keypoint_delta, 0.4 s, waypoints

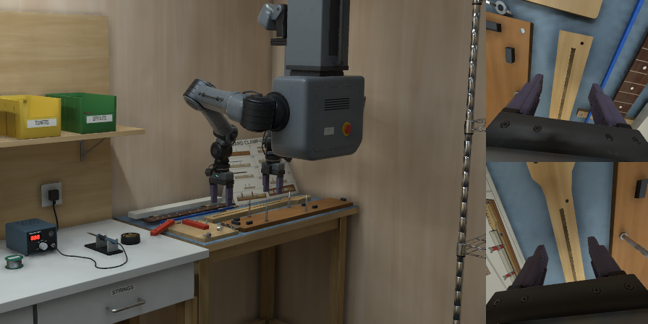R 136 611 2998, 1 100 0, 74 -1 -68, 64. L -80 611 2763, 1 100 0, -73 1 68, 73. Base. Camera 1588, 0 16 99, 100 -1 0

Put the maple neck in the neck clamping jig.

R501558500499498500498500499 L500558502498499500497500499 B500500500
